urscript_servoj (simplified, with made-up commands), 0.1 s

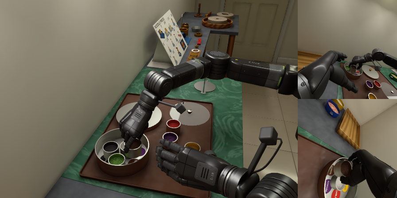R joints 100 24 -87 71 87 -56 -18, 653 -56 106, 23 -13 -96, 49 87 -1, 34, tips 15 14 124, 15 80 125, 6 45 63, -10 43 56, -22 41 51. L joints 51 36 -10 120 68 -71 61, 501 122 260, 13 -86 -50, -97 0 -24, 96, tips 15 12 123, 21 -106 124, 4 -106 125, -13 -107 122, -28 -104 102. Torso joints 224. Camera 565 547 676, 4 -84 -54, -100 -5 -1
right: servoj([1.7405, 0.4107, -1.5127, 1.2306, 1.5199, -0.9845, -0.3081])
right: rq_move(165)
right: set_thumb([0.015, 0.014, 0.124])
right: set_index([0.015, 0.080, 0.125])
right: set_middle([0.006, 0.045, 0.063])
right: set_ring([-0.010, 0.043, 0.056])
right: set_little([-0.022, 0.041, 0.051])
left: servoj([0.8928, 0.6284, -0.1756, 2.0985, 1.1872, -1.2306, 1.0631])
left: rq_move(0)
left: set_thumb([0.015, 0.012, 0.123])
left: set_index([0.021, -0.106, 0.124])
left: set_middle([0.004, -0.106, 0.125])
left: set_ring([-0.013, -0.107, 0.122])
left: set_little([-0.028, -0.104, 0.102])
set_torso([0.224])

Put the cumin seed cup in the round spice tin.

right: servoj([1.7410, 0.4111, -1.5128, 1.2316, 1.5195, -0.9846, -0.3073])
right: rq_move(205)
right: set_thumb([0.016, 0.034, 0.121])
right: set_index([0.017, 0.060, 0.122])
right: set_middle([0.006, 0.044, 0.063])
right: set_ring([-0.011, 0.043, 0.057])
